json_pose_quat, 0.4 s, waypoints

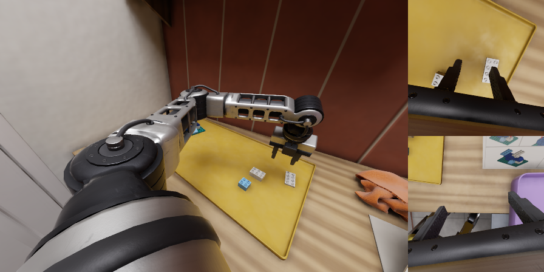R 327 -91 247, 27 22 -94, 64 -77 0, 110. L 500 271 82, 26 15 -95, 50 -87 0, 50. Base. Head 62 34. Camera 81 78 418, 39 74 -56, 88 -47 0
{"right": {"position": [0.327, -0.091, 0.247], "rotation": [0.059, -0.925, -0.337, -0.167], "gripper": 0.110}, "left": {"position": [0.500, 0.271, 0.082], "rotation": [0.039, -0.955, -0.256, -0.147], "gripper": 0.050}, "base": [0.000, 0.000, 0.000], "head": [1.085, 0.589]}

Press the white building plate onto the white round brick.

{"left": {"position": [0.515, 0.228, 0.063], "rotation": [0.039, -0.949, -0.279, -0.140]}}
